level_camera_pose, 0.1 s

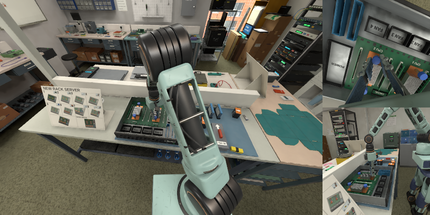R -42 613 484, 0 100 0, -88 0 -47, 23. Base. Head -1 47. Camera 697, 0 73 68, 100 0 0
R490653371500600500412500453023 B500500500 E500500

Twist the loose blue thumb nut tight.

R490653371500600500410500456038
